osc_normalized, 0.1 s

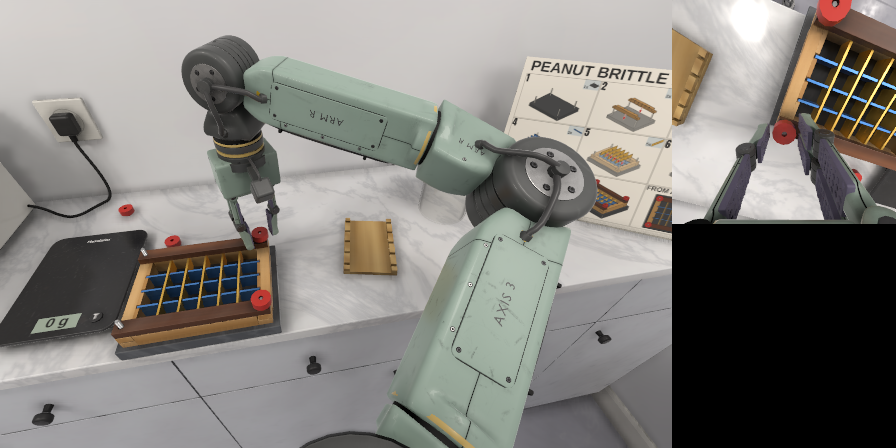R 597 197 85, 0 0 -100, -62 78 0, 35. Base. Head 9 43. Camera 238 12 450, 73 11 -68, 15 -99 0

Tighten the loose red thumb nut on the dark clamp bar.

[0.000, 0.000, 0.000, -0.001, -0.002, 0.026, 1.00, 0.000, 0.000, 0.000, 0.000, 0.000]
